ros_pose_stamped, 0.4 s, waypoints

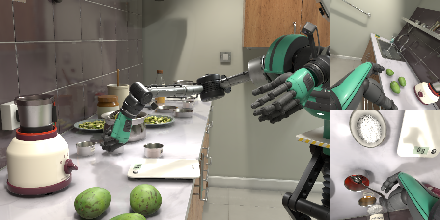R 555 -563 969, 40 -83 -40, 15 49 -86, 17, tips 15 31 124, 24 63 126, 6 62 125, -9 40 66, -21 39 59. L 441 7 1176, 55 -71 -44, -74 -66 15, 96, tips 15 12 123, 21 -106 124, 4 -106 125, -13 -107 122, -28 -104 102. Camera 1128 585 1318, -58 -80 -19, -81 59 0
right_pose: {position: {x: 0.5552, y: -0.5631, z: 0.9695}, orientation: {x: -0.042, y: 0.835, z: -0.506, w: 0.213}}
right_gripper: {position: 0.0168}
right_thumb: {thumb_x: 0.0152, thumb_y: 0.0310, thumb_z: 0.1243}
right_index: {index_x: 0.0235, index_y: 0.0632, index_z: 0.1256}
right_middle: {middle_x: 0.0059, middle_y: 0.0623, middle_z: 0.1253}
right_ring: {ring_x: -0.0094, ring_y: 0.0399, ring_z: 0.0655}
right_little: {little_x: -0.0213, little_y: 0.0388, little_z: 0.0595}
left_pose: {position: {x: 0.4415, y: 0.0070, z: 1.1763}, orientation: {x: 0.789, y: -0.309, z: 0.454, w: 0.275}}
left_gripper: {position: 0.0960}
left_thumb: {thumb_x: 0.0150, thumb_y: 0.0120, thumb_z: 0.1231}
left_index: {index_x: 0.0211, index_y: -0.1056, index_z: 0.1242}
left_middle: {middle_x: 0.0040, middle_y: -0.1062, middle_z: 0.1253}
left_ring: {ring_x: -0.0126, ring_y: -0.1069, ring_z: 0.1215}
left_little: {little_x: -0.0281, little_y: -0.1044, little_z: 0.1022}

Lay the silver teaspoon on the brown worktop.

right_pose: {position: {x: 0.5576, y: -0.5663, z: 0.9592}, orientation: {x: -0.047, y: 0.828, z: -0.518, w: 0.210}}
right_gripper: {position: 0.0163}
right_thumb: {thumb_x: 0.0150, thumb_y: 0.0309, thumb_z: 0.1248}
right_index: {index_x: 0.0237, index_y: 0.0625, index_z: 0.1260}
right_middle: {middle_x: 0.0059, middle_y: 0.0626, middle_z: 0.1257}
right_ring: {ring_x: -0.0095, ring_y: 0.0398, ring_z: 0.0655}
right_little: {little_x: -0.0214, little_y: 0.0390, little_z: 0.0601}
left_pose: {position: {x: 0.4413, y: 0.0069, z: 1.1763}, orientation: {x: 0.789, y: -0.309, z: 0.454, w: 0.275}}
